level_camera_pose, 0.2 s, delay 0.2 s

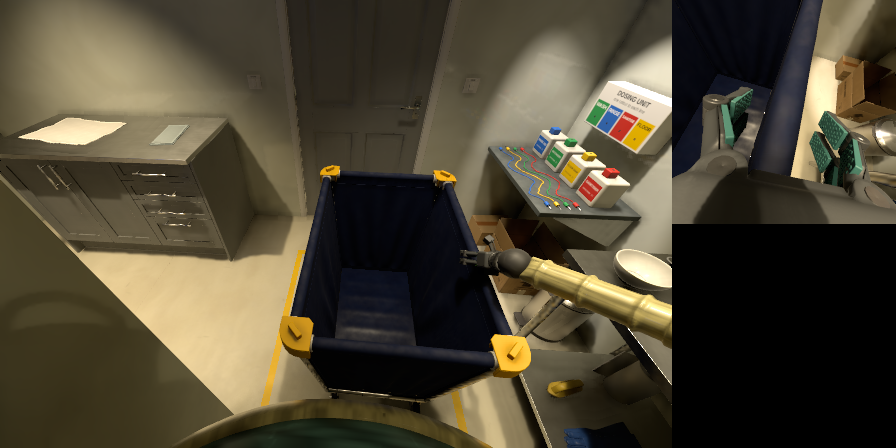R 525 773 660, 2 71 70, 100 4 -7, 85. Base. Head 5 42. Camera 767, 0 67 74, 100 0 0
R631693415502571570600504493085 B500500500 E500500

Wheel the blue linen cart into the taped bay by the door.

R630675413504571570600502492085
